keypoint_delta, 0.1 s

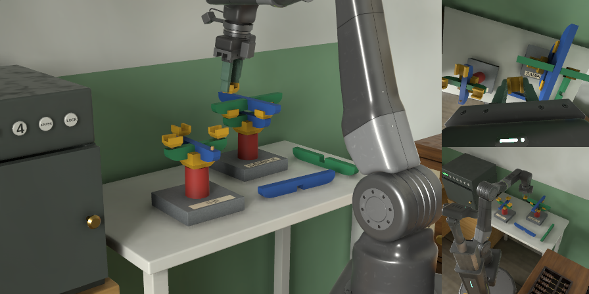R 19 286 1481, -14 99 8, 52 0 85, 31. Base. Camera 1310, 0 28 96, 100 1 0

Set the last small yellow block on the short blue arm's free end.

R488506447502499511500500489 B500500500
